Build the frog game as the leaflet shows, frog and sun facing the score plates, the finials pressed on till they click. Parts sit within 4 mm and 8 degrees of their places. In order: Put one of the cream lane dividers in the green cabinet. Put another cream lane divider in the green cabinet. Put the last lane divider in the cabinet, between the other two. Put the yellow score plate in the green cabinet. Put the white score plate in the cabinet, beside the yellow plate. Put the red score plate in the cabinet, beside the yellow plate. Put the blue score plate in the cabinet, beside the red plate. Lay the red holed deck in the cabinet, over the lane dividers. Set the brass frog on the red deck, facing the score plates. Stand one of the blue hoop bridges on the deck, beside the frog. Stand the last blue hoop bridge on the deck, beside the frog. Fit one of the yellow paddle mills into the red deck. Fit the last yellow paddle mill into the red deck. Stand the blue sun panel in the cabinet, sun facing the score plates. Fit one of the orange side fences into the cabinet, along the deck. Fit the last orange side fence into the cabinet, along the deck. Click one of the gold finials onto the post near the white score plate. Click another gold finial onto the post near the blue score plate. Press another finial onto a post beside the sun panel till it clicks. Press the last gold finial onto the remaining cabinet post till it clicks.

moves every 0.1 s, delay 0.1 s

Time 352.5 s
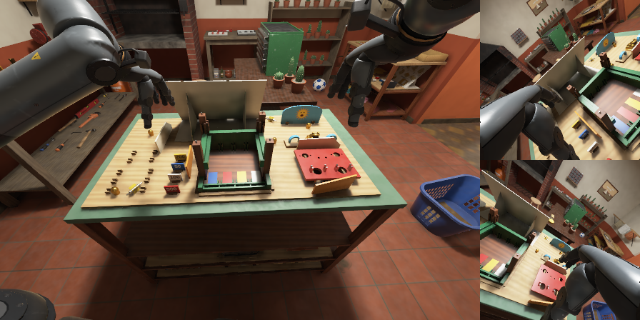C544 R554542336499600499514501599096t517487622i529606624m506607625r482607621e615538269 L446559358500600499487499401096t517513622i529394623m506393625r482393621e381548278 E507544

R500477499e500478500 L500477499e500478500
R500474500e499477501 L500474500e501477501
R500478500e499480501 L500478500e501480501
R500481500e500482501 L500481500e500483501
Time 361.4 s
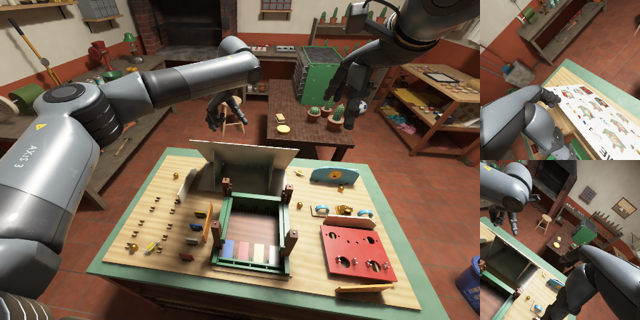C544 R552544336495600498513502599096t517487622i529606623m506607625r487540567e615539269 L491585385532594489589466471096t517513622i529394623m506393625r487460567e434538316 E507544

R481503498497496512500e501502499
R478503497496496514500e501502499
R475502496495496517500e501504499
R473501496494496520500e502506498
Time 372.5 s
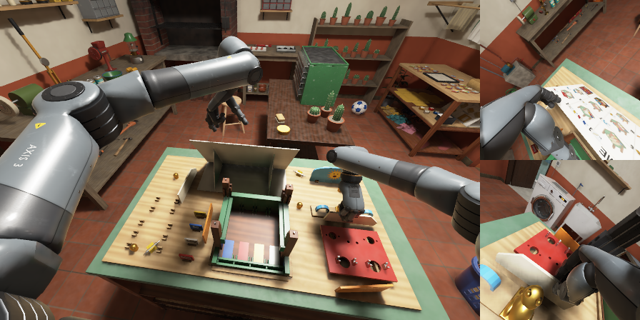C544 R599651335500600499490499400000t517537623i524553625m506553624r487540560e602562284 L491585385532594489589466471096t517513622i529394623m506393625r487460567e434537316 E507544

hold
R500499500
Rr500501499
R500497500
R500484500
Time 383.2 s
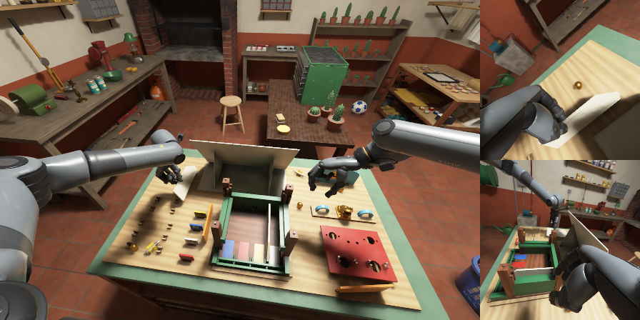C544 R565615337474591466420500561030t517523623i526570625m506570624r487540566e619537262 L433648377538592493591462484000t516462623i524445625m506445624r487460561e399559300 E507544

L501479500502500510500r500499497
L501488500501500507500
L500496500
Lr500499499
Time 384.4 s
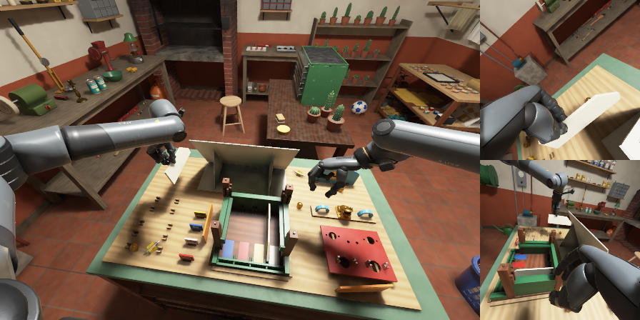C544 R565615337474591466420500561030t517523623i526570625m506570624r487540566e619537262 L432618377526596495595474483000t516462623i524445625m506445624r487458557e397549298 E507544

L501436500e499475496
L501437500499502500500
R500499500 L506439497500508500500
L511445493501515501500
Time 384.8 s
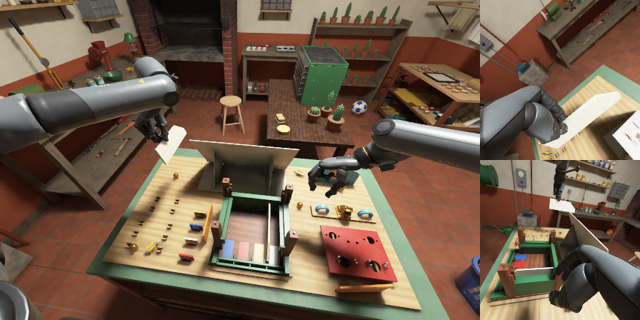C544 R565615337474591466420500561030t517523623i526570625m506570624r487540566e619537262 L434588376526596494594473478000t516462623i524445625m506445624r487458557e396536296 E507544

L517459489502523502500
L521473487503528502500
L523483487504530502500
L522490487503529502500
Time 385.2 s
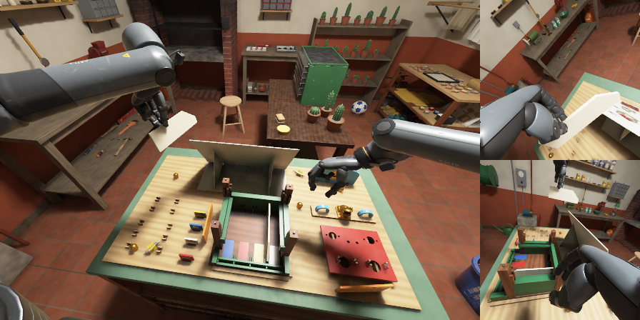C544 R565615337474591466420500561030t517523623i526570625m506570624r487540566e619537262 L442574371520597489579478443000t516462623i524445625m506445624r487458557e393532292 E507544

L522495487503530502500e493494489
L523498487503530502500
L523498486503530502500
L522499486503529501500
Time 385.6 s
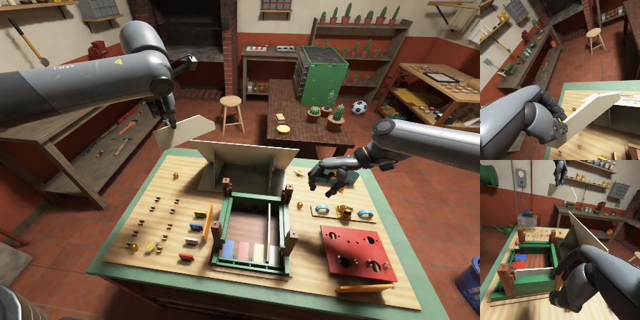C544 R565615337474591466420500561030t517523623i526570625m506570624r487540566e619537262 L451573365511599487547483413000t516462623i524445625m506445624r487458557e390530288 E507544

L522500486503529501500
L522500486503529500500
L522500486503529500500
L523500486503530500500
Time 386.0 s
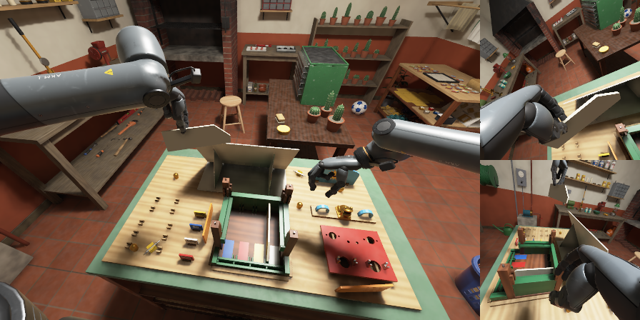C544 R565615337474591466420500561030t517523623i526570625m506570624r487540566e619537262 L461573359504599488505488401000t516462623i524445625m506445624r487458557e387530284 E507544

L523499486503530499500
L522500485503530499500
L521500486503529499500e497497494
L522500486503529498500
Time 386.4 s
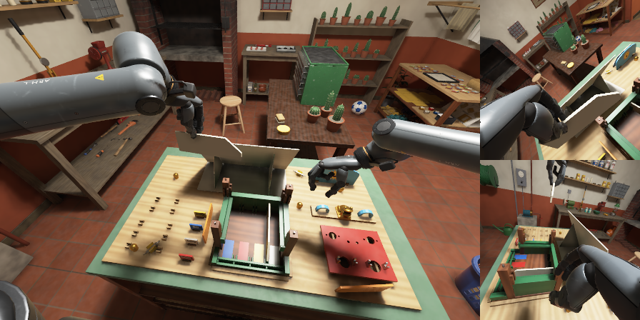C544 R565615337474591466420500561030t517523623i526570625m506570624r487540566e619537262 L471573353500600492461493408000t516462623i524445625m506445624r487458557e386530282 E507544

L522499486503530498500
L522500486503530498500
L521500486502529497500
L521500486502529497500t505474488i499517492r500499499
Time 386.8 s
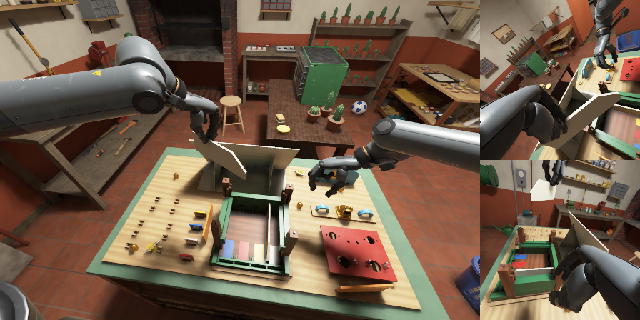C544 R565615337474591466420500561030t517523623i526570625m506570624r487540566e619537262 L480573347501600496425498434000t516462623i524445625m506445624r487458557e386530282 E507544

L521501486502530497500
L521503486502530497500
L521506487502530497500
L522510486502530497500e512509519
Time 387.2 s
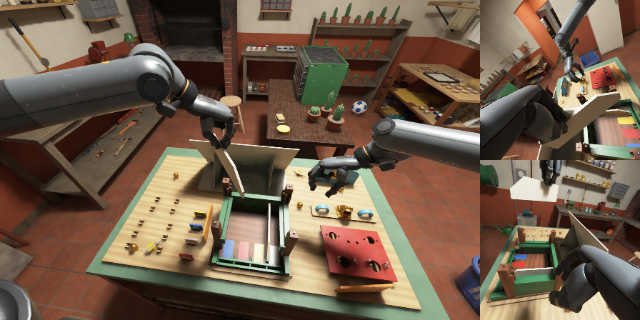C544 R565615337474591466420500561030t517523623i526570625m506570624r487540566e619537262 L490574341504600498404504474000t517462623i524445625m506445624r486457556e389534288 E507544

L521518487502529497500
L520526488502528497500
L515536490501522498500
L509542494501513499500
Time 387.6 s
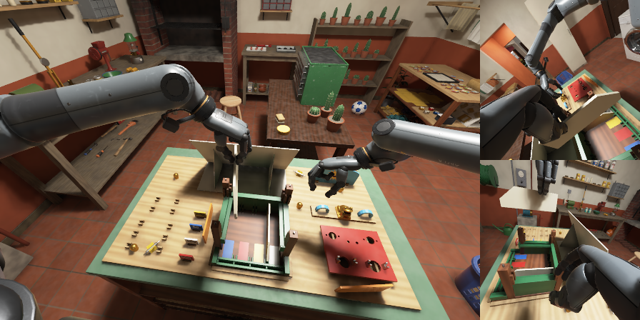C544 R565615337474591466420500561030t517523623i526570625m506570624r487540566e619537262 L497583336508600498401508510000t517462623i524445625m506445624r486457556e394539295 E507544

L504545497500506499500
L501544499e502515503
L499545500
L499544500
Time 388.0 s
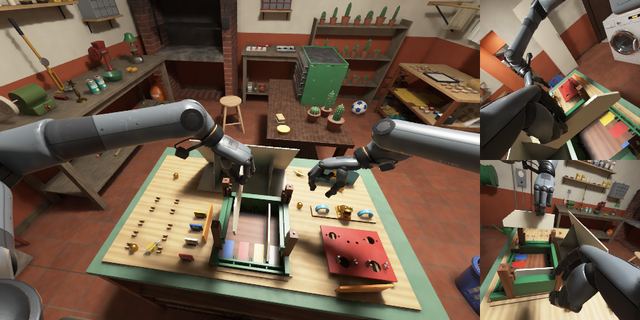C544 R565615337474591466420500561030t517523623i526570625m506570624r487540566e619537262 L499605335508600497402509518000t517462623i524445625m506445624r486457556e396549298 E507544

L500544500
L500545500
L500544500e506517503
L499543500
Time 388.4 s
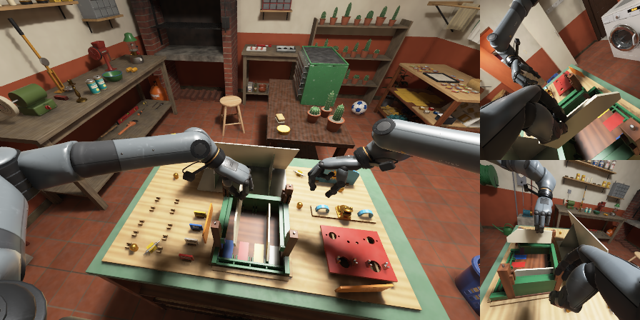C544 R565615337474591466420500561030t517523623i526570625m506570624r487540566e619537262 L499624335508600497402509518000t517462623i524445625m506445624r486457556e398558299 E507544

L499541500
L500536500
L500521500
L500506499
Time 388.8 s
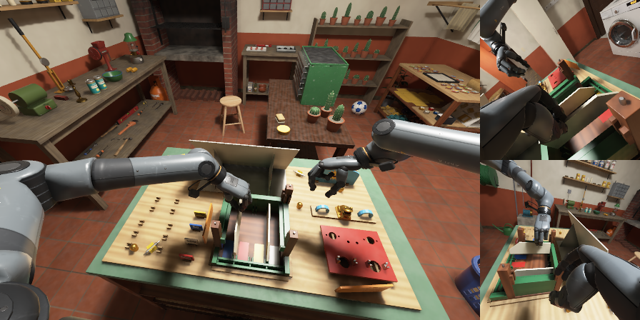C544 R565615337474591466420500561030t517523623i526570625m506570624r487540566e619537262 L499639335508600497402509518000t517462623i524445625m506445624r486457556e400565299 E507544

hold
hold
hold
hold
hold
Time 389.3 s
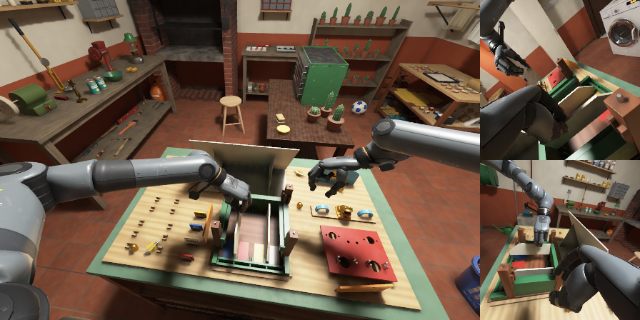C544 R565615337474591466420500561030t517523623i526570625m506570624r487540566e619537262 L499639335508600497402509518000t517462623i524445625m506445624r486457556e400565299 E507544

L501502502501500502500
L501504503501501505500
L502504503500501506500
L502505503500500505500
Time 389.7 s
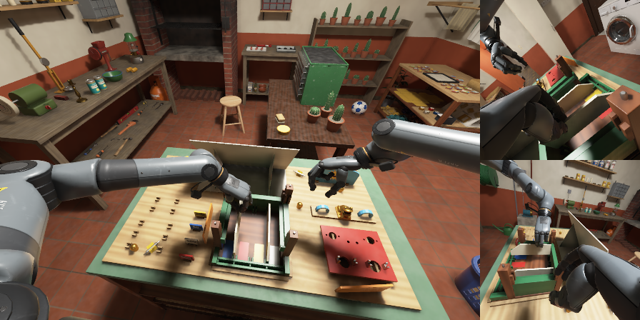C544 R565615337474591466420500561030t517523623i526570625m506570624r487540566e619537262 L499641336503600498402503519000t517462623i524445625m506445624r486457556e402565301 E507544

L501507502
L500510500
L499513499
L499515500e504504502
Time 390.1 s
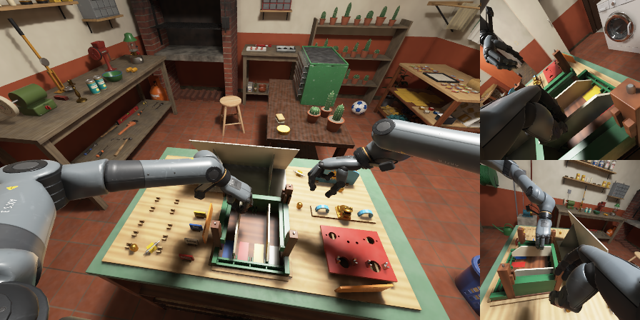C544 R565615337474591466420500561030t517523623i526570625m506570624r487540566e619537262 L499645336501600498402501519000t517462623i524445625m506445624r486457556e404567302 E507544

L500515500
L501514500
L501512500
L500509500
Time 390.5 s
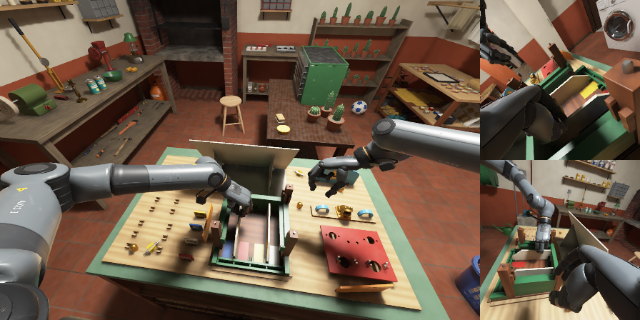C544 R565615337474591466420500561030t517523623i526570625m506570624r487540566e619537262 L499650336501600498402501519000t517462623i524445625m506445624r486457556e405568302 E507544

hold
L499501499
hold
hold
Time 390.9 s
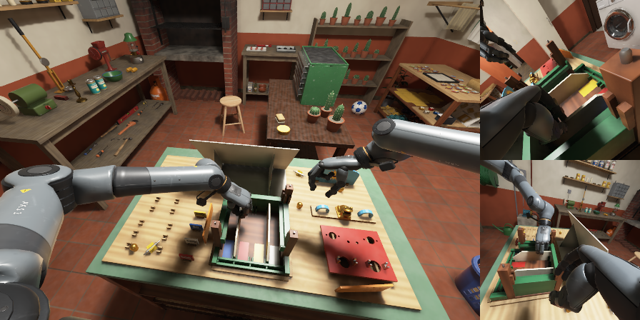C544 R565615337474591466420500561030t517523623i526570625m506570624r487540566e619537262 L499652336501600499402501519000t517462623i524445625m506445624r486457556e405569302 E507544

hold
hold
Lt505475489m500512493
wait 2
Lt502487496i499509497m500506497
Lt499500500i500500501m500500501
Lt500501500i500499500m500499500
L500501500t500501500i500498500m500498500
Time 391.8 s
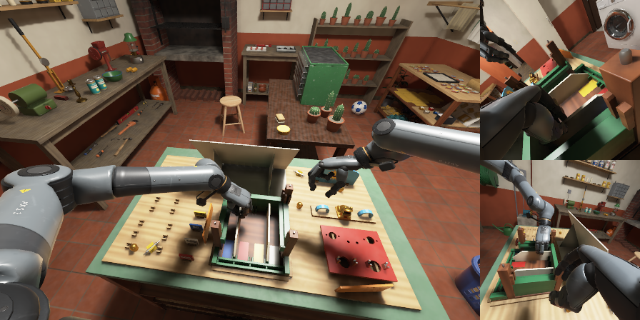C544 R565615337474591466420500561030t517523623i526570625m506570624r487540566e619537262 L499652336501600499402501519003t516464624i524444626m506444625r486457556e405569302 E507544

Lt500501499i500498499m500498499
Lt500502500i500497500m500497500
Lt500504500i500495499m500496500r500501504
Lm500496500r500501505
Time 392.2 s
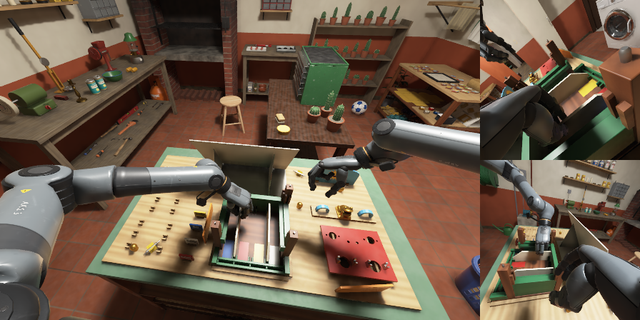C544 R565615337474591466420500561030t517523623i526570625m506570624r487540566e619537262 L499652336501600498402501519009t516466623i525440625m506441624r486457557e406570302 E507544

Li500498500r500501505
Lr500501505
L500493500r500501505
L500481500r500501504
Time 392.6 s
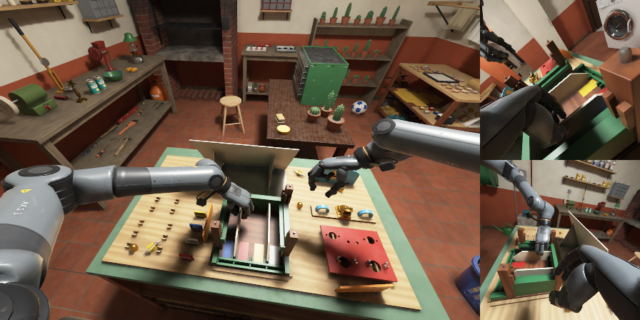C544 R565615337474591466420500561030t517523623i526570625m506570624r487540566e619537262 L499651336501600498402501519013t516468623i525438625m506439624r487459564e405569302 E507544

L500468500r500501503
L500458500
L500452499
L500451499e494476500
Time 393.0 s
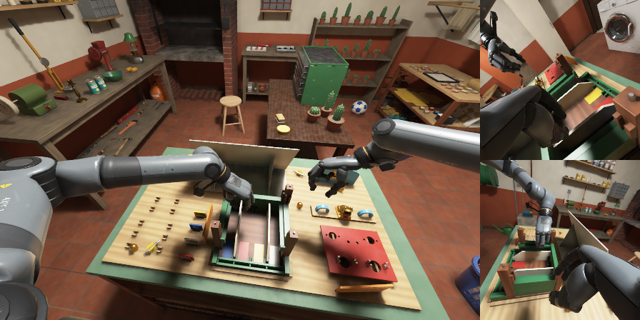C544 R565615337474591466420500561030t517523623i526570625m506570624r487540566e619537262 L499634336501600499402501519013t516468623i525438625m506439624r487460567e402562301 E507544

L500456500e495476500
L500463501
L500476500
L500490500
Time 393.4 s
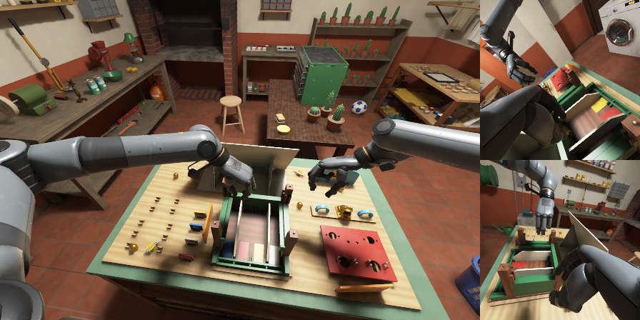C544 R565615337474591466420500561030t517523623i526570625m506570624r487540566e619537262 L499618336501600499402501519013t516468623i525438625m506439624r487460567e400554301 E507544

hold
hold
hold
B498500497
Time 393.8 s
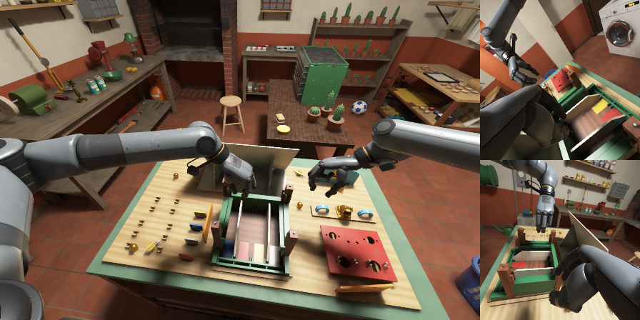C544 R565615337474591466420500561030t517523623i526570625m506570624r487540566e619537262 L499618337501600498402501519013t516468623i525438625m506439624r487460567e400553301 E507544

B493500489
B486500475
R501499497500501500500 L501499497 B478501461
B470502448
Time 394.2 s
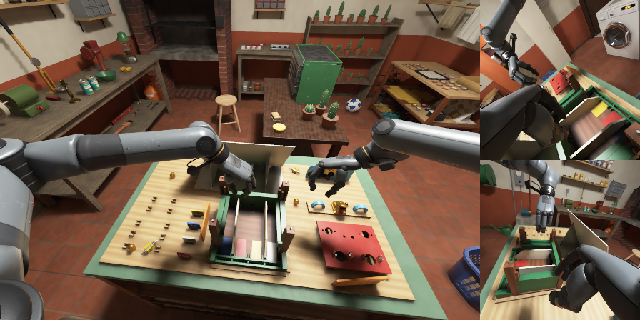C544 R565615336475590466421501561030t517523623i526570625m506570625r487540566e619537261 L500618336501600498402501519013t516468623i525438625m506439624r487460567e400553300 E507544

R503498495 L503498496 B464502438
B459503431
R500499498 L500499498 B455503426
L499499499500501500500 B453504422
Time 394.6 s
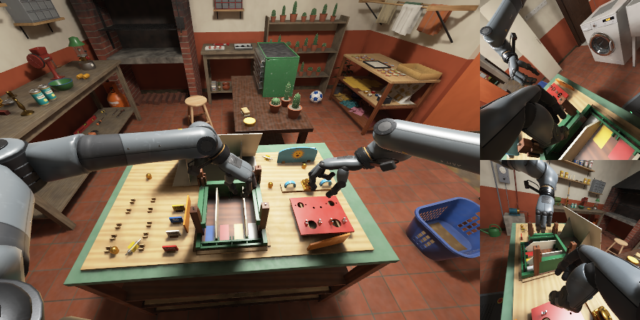C544 R565615336474590466421500561030t517523623i526570625m506570625r487540566e619537261 L500618336501600498402501519013t516468623i525438625m506439624r487460567e400554301 E507544

B452504421
B452504421
B452504424
B456504429
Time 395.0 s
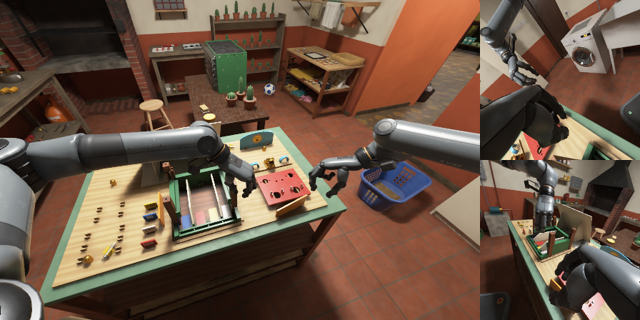C544 R565615337474591466421500561030t517523623i526570625m506570625r487540566e619537262 L500618337500600498402501520013t516468623i525438625m506439624r487460567e400554302 E507544

B459504436
B464503446
B470502457
L498501502 B478502468
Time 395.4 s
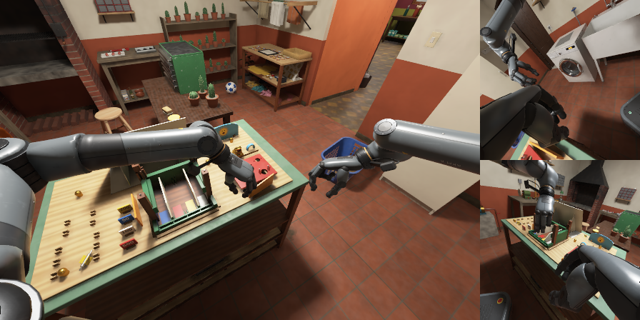C543 R565615337474591467421500561030t517523623i526570625m506570625r487540566e619537263 L500618337500600499402501520013t516468623i525438625m506438624r487460567e400554302 E507544

R498501503 L497501502500499500500 B485501478
R498501504 B493501490
B500501494
B507501488
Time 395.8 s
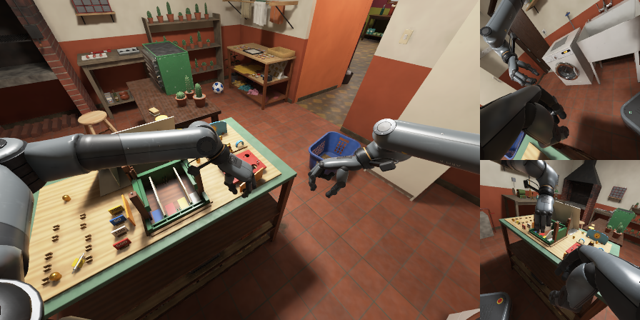C543 R565615337474591467421500561030t517523623i526570625m506570625r487540566e619537263 L499618337500600499402500519013t516468623i525438625m506438624r487460567e400554302 E507544

R499501502 B513501475
R501501501 B519500462
L503501501 B524500451
R504501500 B529499443
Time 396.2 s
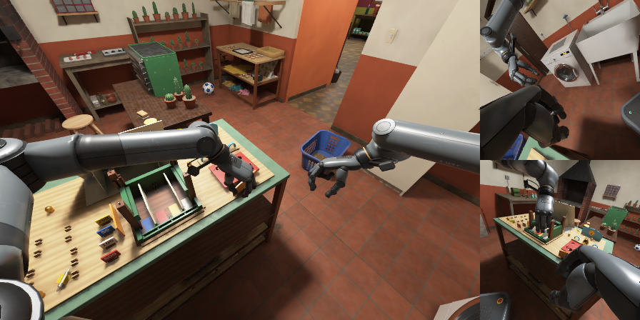C544 R565615337474591467421500561030t517523623i526570625m506570625r487540566e620537262 L500618337501600499402501519013t516468623i525438625m506438624r487460567e401554302 E507544

B534499435
L501500501 B538498427
R501500501 L501500501500501500500 B541497421
B544497416
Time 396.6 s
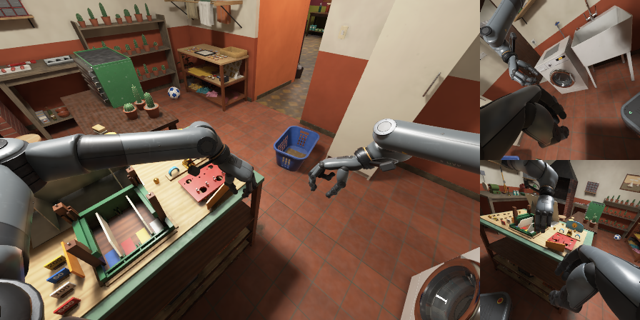C544 R566615337474591466421500561030t517523623i526570625m506570625r487540566e618537263 L500618337501600499402501519013t516468623i525438625m506439624r487460567e398554297 E507544

R503501500 B545496415
B546496415
B546496414
B546496417
